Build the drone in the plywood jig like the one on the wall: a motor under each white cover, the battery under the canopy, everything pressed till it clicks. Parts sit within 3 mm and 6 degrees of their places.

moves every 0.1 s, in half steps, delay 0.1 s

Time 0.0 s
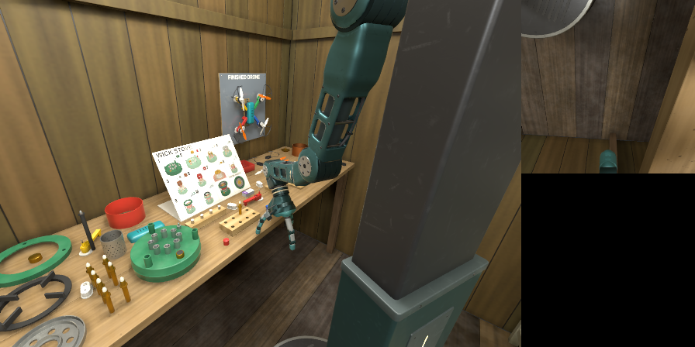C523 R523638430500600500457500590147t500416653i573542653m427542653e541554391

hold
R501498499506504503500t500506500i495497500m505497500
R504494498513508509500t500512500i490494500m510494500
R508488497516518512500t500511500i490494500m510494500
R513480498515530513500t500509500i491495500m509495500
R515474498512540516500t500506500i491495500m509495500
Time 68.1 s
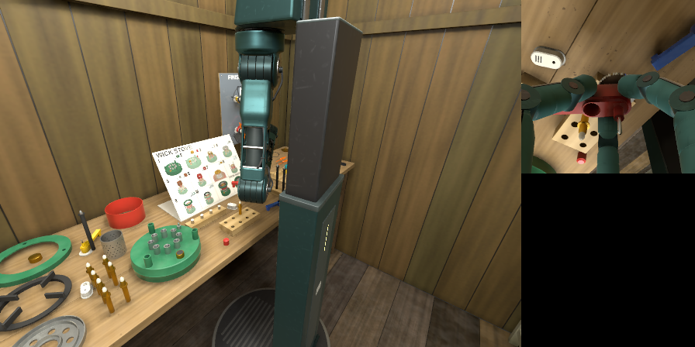C523 R491610484500600500580500439024t500480651i516509652m480512652e492583416

Rt499503499i490500497m514494494 B548499465
Rt499503499i490500497m514494494 B537499473
Rt499503499i490500497m514494494 B523500482
Rt499503498i490500496m514494493
Rt499503498i490500496m514494493
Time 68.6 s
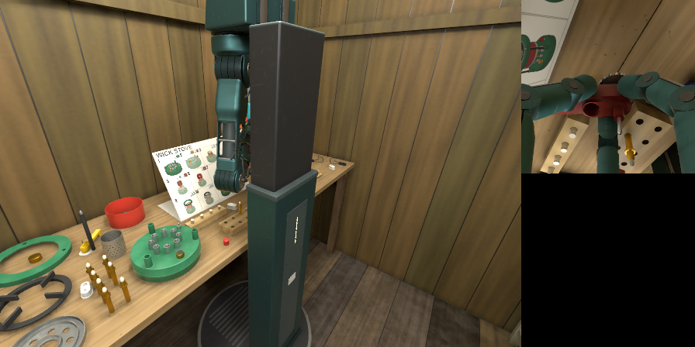C523 R482610497500600499574499433024t500480651i516509652m480512652e478583429

Rt499503499i490500496m514494494
Rt499503499i490500496m514494494
Rt499503499i490500496m514494494
Rt499503499i490500497m514494494
Rt499503499i490500497m514494494
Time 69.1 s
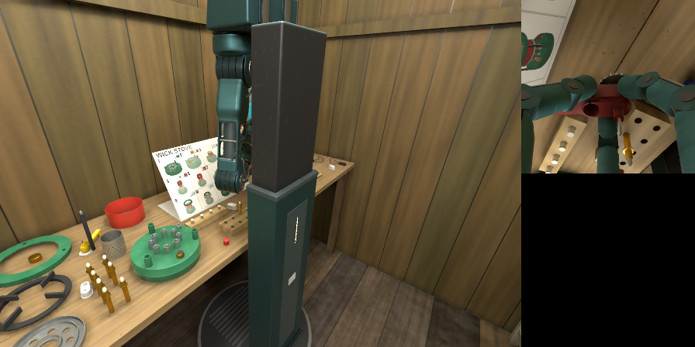C523 R483610496500600499574500433024t500480651i516509652m480512652e478583428

Rt499503499i490500497m514494494
Rt499503499i490500497m514494494
Rt499503499i490500496m514494494
R501496506500502500500t499503499i490500496m514494494
R504484520500506500500t499503499i490500496m514494494
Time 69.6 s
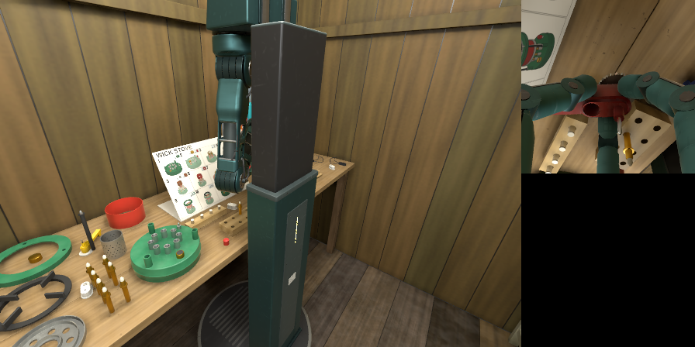C523 R483610496500600500574500432024t500480651i516509652m480512652e479583429

R511474537500510500500t499503499i490500497m514494494
R522470556500516500500t499503499i490500497m514494494
R530468574500522500500t499503499i490500497m514494494
R540466588500528500500t499503499i490500497m514494494
R552468595500532500500t499503499i490500496m514494494
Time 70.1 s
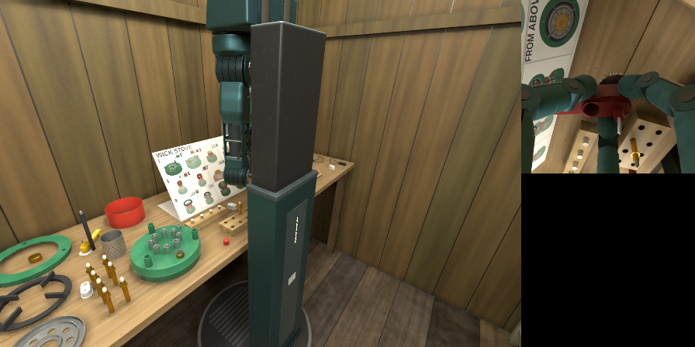C523 R490602513500600499561500421024t500480652i516509652m480512652e485584450

R563470597500536500500t499503499i490500496m514494494
R572476593502538499500t499503499i490500496m514494494
R583490586502538499500t499503499i490500497m514494494
R592504574502540499500t499503499i490500497m514494494
R602520561501544497500t499503499i490500497m514494494
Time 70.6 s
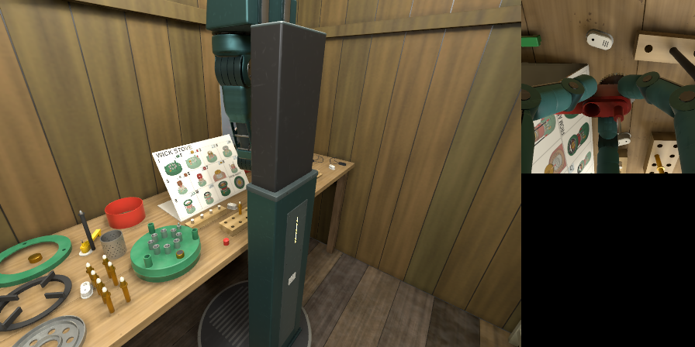C523 R511597537499600499529500404024t500480652i516509652m480512652e496579472

R607532546501546497500t499503498i490500496m514494493
R609540525502546499500t499503498i490500496m514494493
R610546507502546499500t499503499i490500496m514494494
R606554489501546497500t499503499i490500496m514494494
R597556478503544497500t499503499i490500496m514494494
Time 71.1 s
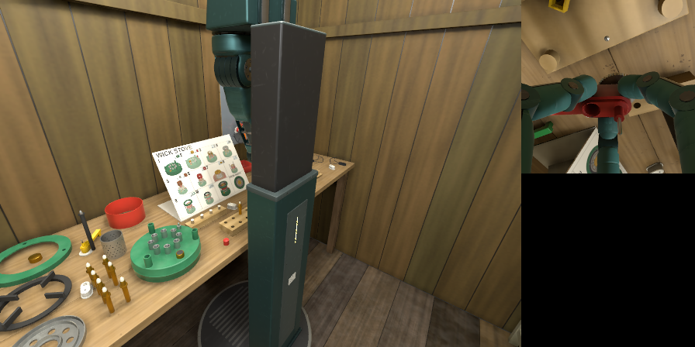C523 R540608543499600499485499401024t500480651i516509652m480512652e504576476

R581554470501540497500t499503499i490500497m514494494
R565550468501532497500t499503499i490500497m514494494
R545544472501524497500t499503499i490500497m514494494
R529534481499516498500t499503499i490500496m514494494
R513518490t499503499i490500496m514494494
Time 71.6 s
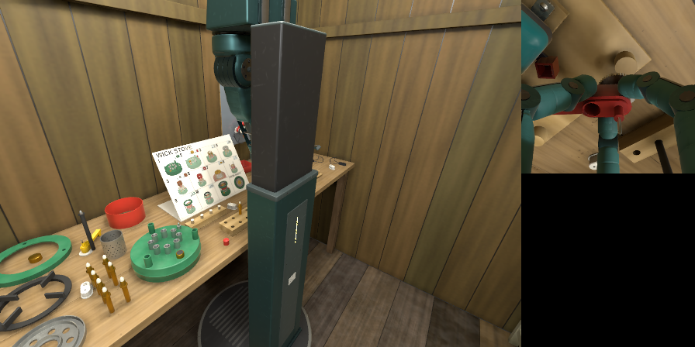C523 R556621537499600500458500409024t500480651i516509652m480512652e507577472

Rt499503499i490500496m514494494
Rt499503499i490500497m514494494
Rt499503499i490500497m514494494
Rt499503499i490500497m514494494
R500500500t499503499i490500496m514494494
R500506496503504501500t499503499i490500496m514494494
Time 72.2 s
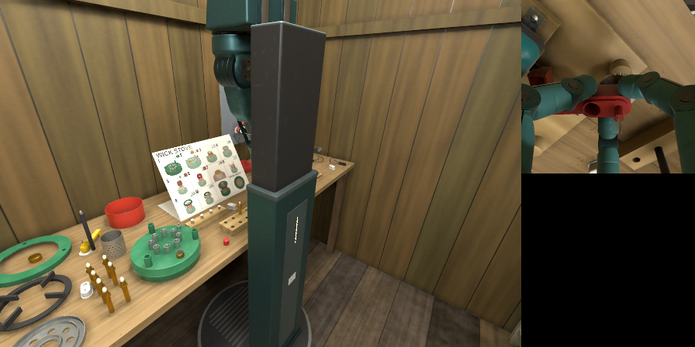C523 R557621536500600500458500409024t500480652i516509652m480512652e507577472

R502512490503510503500t499503498i490500496m514494494
R502514490503510501500t499503499i490500497m514494494
R502514495t499503499i490500497m514494494
R501516497t499503499i490500497m514494494
R500520500t499503499i490500496m514494494
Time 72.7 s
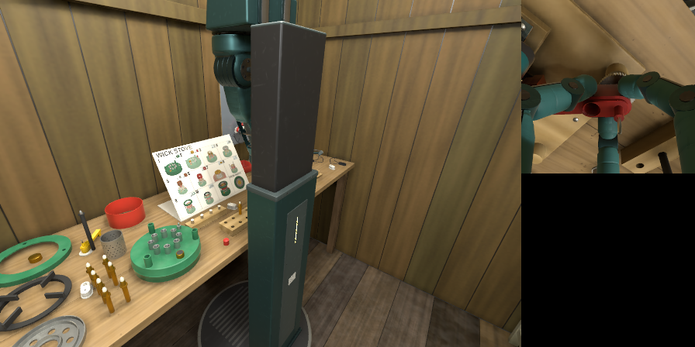C523 R557625535499600502453501412024t500480651i516509652m480512652e506578470

R500514500t499503499i490500496m514494494
R500506500t499503499i490500496m514494494
Rt499502499i490500496m514494494
Rt499502499i490500496m514494494
Rt499502499i490500496m514494494
R498502501500502500500t499502499i490500496m514494494
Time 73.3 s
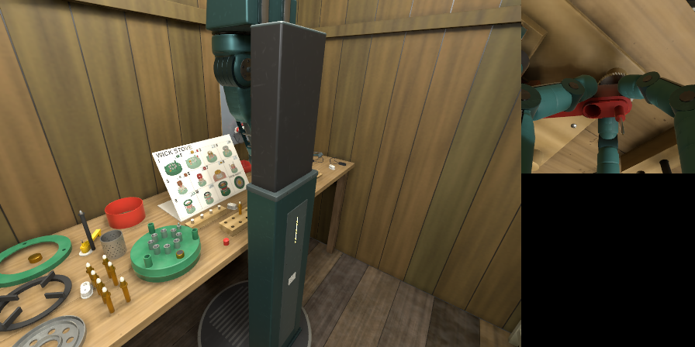C523 R557627535499600502453501412024t500481651i516509652m480512652e506578470

R496502500500504500500t499502499i490500496m514494494
R497502499500504500500t499502499i490500496m514494494
Rt499502499i490500496m514494494
Rt499502499i490500496m514494494
Rt499502499i490500496m514494494
